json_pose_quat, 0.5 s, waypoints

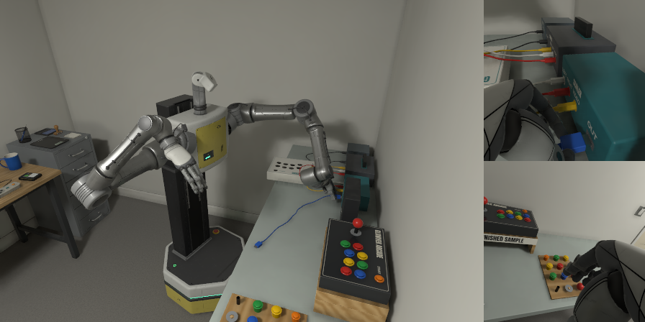R 381 -382 333, 18 18 -97, 94 -33 12, 104, tips 9 -10 133, 25 112 135, 7 113 135, -11 113 131. L 696 262 32, 56 19 -81, 35 -94 2, 6, tips 17 -35 122, 18 -66 123, 7 -49 67, -11 -47 60. Base. Camera 1080 -1024 904, -53 71 -47, 80 60 -1
{"right": {"position": [0.381, -0.382, 0.333], "rotation": [0.019, -0.806, -0.579, -0.126], "gripper": 0.104, "thumb": [0.009, -0.010, 0.133], "index": [0.025, 0.112, 0.135], "middle": [0.007, 0.113, 0.135], "ring": [-0.011, 0.113, 0.131]}, "left": {"position": [0.696, 0.262, 0.032], "rotation": [0.043, -0.935, -0.171, -0.306], "gripper": 0.006, "thumb": [0.017, -0.035, 0.122], "index": [0.018, -0.066, 0.123], "middle": [0.007, -0.049, 0.067], "ring": [-0.011, -0.047, 0.060]}, "base": [0.000, 0.000, 0.000]}

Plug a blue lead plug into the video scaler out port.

{"left": {"position": [0.700, 0.263, 0.032], "rotation": [0.043, -0.935, -0.172, -0.307], "gripper": 0.000, "thumb": [0.021, -0.053, 0.115], "index": [0.022, -0.049, 0.114], "middle": [0.007, -0.049, 0.068], "ring": [-0.011, -0.047, 0.059]}}
